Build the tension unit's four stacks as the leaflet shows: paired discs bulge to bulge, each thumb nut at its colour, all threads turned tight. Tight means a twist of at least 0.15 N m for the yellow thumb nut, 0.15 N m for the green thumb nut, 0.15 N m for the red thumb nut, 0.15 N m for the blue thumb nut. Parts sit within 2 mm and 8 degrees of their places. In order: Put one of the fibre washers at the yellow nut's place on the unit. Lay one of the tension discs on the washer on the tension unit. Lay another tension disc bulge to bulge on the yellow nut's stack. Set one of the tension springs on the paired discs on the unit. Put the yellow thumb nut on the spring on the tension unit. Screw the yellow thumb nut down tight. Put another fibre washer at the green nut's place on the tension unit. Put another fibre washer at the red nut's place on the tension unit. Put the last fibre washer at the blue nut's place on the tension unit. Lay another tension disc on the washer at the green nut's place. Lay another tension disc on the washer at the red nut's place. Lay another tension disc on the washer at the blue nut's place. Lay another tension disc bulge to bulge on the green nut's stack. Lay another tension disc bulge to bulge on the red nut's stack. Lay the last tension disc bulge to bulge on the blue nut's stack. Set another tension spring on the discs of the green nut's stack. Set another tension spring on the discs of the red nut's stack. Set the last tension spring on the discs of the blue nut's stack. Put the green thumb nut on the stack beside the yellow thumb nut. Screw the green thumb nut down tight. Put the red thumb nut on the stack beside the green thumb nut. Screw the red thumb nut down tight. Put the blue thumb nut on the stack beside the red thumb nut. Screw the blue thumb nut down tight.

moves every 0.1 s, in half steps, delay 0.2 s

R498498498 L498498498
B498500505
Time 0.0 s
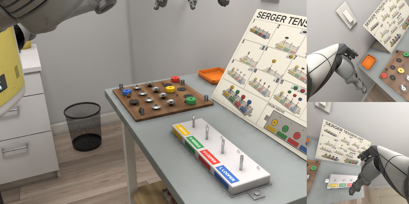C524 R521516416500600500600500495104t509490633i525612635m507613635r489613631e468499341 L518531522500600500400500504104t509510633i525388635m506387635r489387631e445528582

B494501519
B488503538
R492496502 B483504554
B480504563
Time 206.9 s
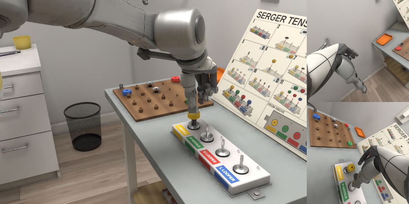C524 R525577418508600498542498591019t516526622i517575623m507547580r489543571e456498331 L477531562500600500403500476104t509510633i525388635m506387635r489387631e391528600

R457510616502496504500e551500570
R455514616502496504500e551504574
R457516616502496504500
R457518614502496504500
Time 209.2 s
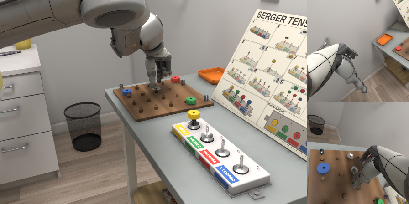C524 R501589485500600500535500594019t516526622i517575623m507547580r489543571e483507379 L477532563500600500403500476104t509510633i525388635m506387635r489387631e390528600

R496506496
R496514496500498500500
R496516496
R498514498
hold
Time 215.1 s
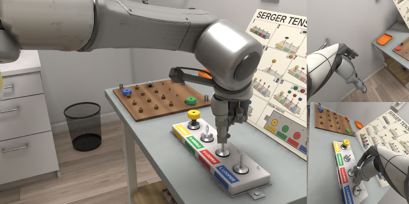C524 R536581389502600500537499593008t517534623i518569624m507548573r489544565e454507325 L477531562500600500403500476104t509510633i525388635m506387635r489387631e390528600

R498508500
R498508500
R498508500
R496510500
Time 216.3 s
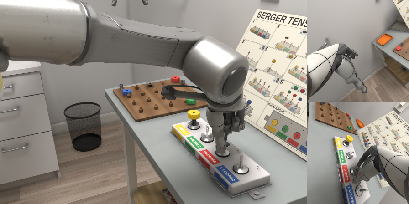C524 R536587389509600500536497593008t517534623i518568624m507548573r489544565e453508324 L477531562500600500403500476104t509510633i525388635m506387635r489387631e391528600

hold
R498502500
hold
hold
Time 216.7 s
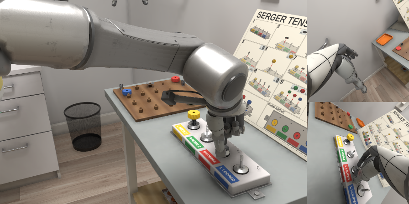C524 R536589389509600500537497593008t517534623i518568624m507548573r489544565e453509324 L477531562500600500403500476104t509510633i525388635m506387635r489387631e391528600

Rt500503499i500497499r500500501
Rt500499499i500501499m500499503r500500503
Rt499494500i499506500m500499506r500499506
Rt499492500i499507500m500500506
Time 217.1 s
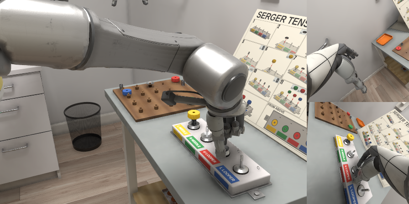C524 R536589389509600500537497593008t517534623i518568624m507548573r489544565e453509324 L477531562500600500403500476104t509510633i525388635m506387635r489387631e391528600

hold
Rr500500501
Rt500499500
hold
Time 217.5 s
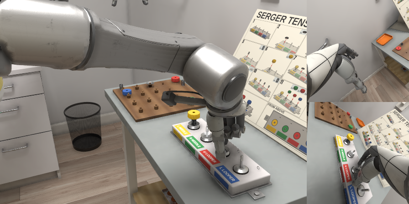C524 R536589389509600500537497593018t516526622i517575624m507547580r489543571e453509324 L477531562500600500403500476104t509510633i525388635m506387635r489387631e390528600

hold
R498496500
R498488500
R498472500e500488504
R498458500e496480504
R498448502
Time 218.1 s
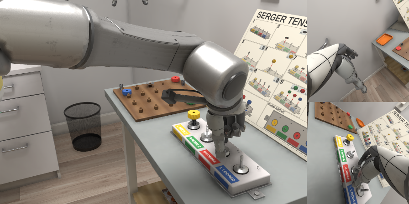C524 R536588389509600500537497593020t516526622i517575624m507547580r489543571e453509324 L477531562500600500403500476104t509510633i525388635m506387635r489387631e390528600

R491450516
R482460543
R471478571500498502500
R464492596500496504500
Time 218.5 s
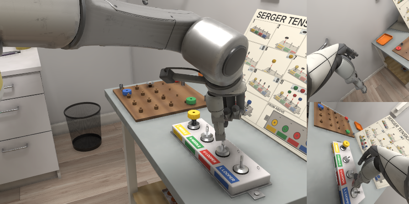C524 R535578391509600500537497593020t516526622i517575624m507547580r489543571e451505324 L477531562500600500403500476104t509510633i525388635m506387635r489387631e390528600

R459500610e534484539
R455502616500496502500e538478548
R453502618500496502500e542480554
R453504620500496502500e545484560
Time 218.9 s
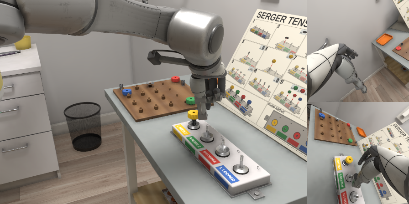C524 R528577411507600499535498594020t516526622i517575624m507547580r489543571e455502328 L477531562500600500403500476104t509510633i525388635m506387635r489387631e391528600

R453506620502496502500e547486566
R453508620502496502500e547490572
R455510618502496502500e549494578
R453512618502496502500e550504582
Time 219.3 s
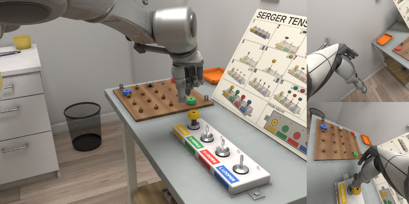C524 R519578435505600499532499595020t516526622i517575624m507547580r489543571e463498340 L477531562500600500403500476104t509510633i525388635m506387635r489387631e391528600

R455512618502496502500e548508584
R453514618502496504500e546516588
R455514618502496504500e544522594
R455514618502496502500e540526596
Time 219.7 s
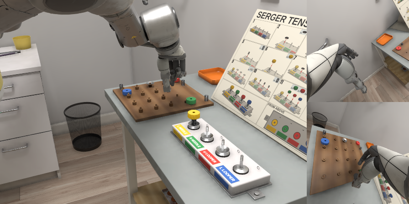C524 R510581460503600499529500596020t516526622i517575624m507547580r489543571e473497356 L477531562500600500403500476104t509510633i525388635m506387635r489387631e390528600

R459514610e534528595
R460512602502498502500e526524589
R466512588502498502500
R473510571
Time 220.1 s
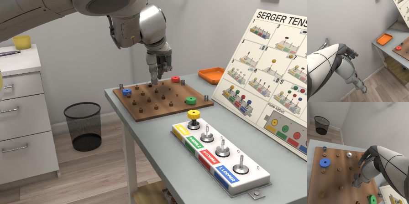C524 R502584481502600499527500596020t516526622i517575624m507547580r489543571e481501375 L477532563500600500403500476104t509510633i525388635m506387635r489387631e390528600

R480512549502498500500
R489516529
R494516510
R498508502
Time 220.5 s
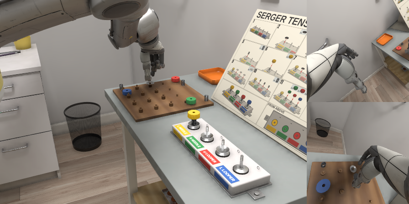C524 R496587498500600500526500597020t516526622i517575624m507547580r489543571e484505389 L477532563500600500403500476104t509510633i525388635m506387635r489387631e391528600

R498502498
hold
hold
hold
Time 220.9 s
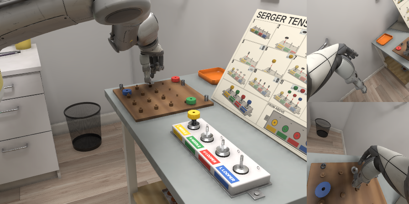C524 R496589499500600500526500597020t516526622i517575624m507547580r489543571e485507391 L477531562500600500403500476104t509510633i525388635m506387635r489387631e391528600

hold
hold
R498498494
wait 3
R498508500
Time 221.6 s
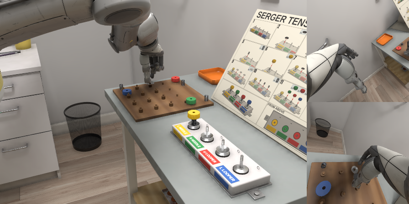C524 R496589498500600500526500597020t516526622i517575624m507547580r489543571e485507390 L477531562500600500403500476104t509510633i525388635m506387635r489387631e391528600

R498516500500498502500
R498518498
R498512498500500500500
hold
R498500498
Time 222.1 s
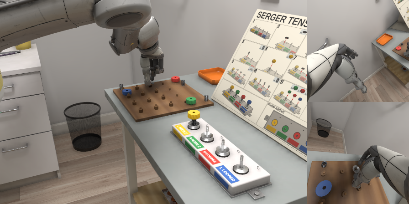C524 R496592499499600500525500597020t516526622i517575624m507547580r489543571e485509391 L477532563500600500403500476104t509510633i525388635m506387635r489387631e391528600

hold
hold
Rt500504500i500497500
R498498500t501505500i501495500
Rt501505500
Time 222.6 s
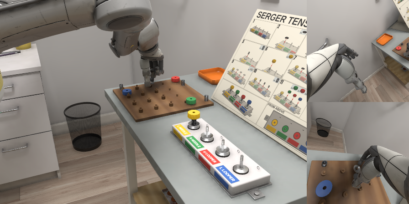C524 R496592499500600500525500597020t516526622i517575624m507547580r489543571e485510391 L477531563500600500403500476104t509510633i525388635m506387635r489387631e391528600

Rt501505500i501495500
Rt501505500i500495500
Rt500502500i500498500
Rt500503499i500498499m500500499
